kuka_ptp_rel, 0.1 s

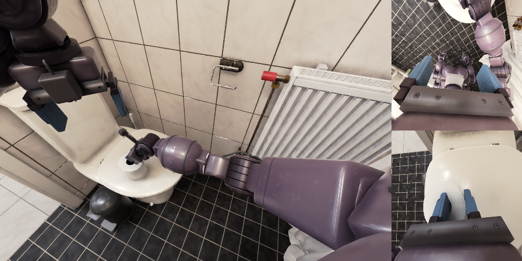R joints 81 17 -37 63 36 -41 -10, 826 88 113, 45 54 -71, 78 -63 3, 31. L joints 112 52 -44 120 90 -115 90, 636 67 505, 0 0 -100, 0 -100 0, 94. Torso joints 38. Camera 361 -30 691, 63 -26 -73, -38 -92 0

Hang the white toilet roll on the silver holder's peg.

R: PTP_REL {A1 -0.40, A2 2.15, A3 -1.16, A4 3.50, A5 0.04, A6 -0.82, A7 -2.16}
R: GRIP(0.0)
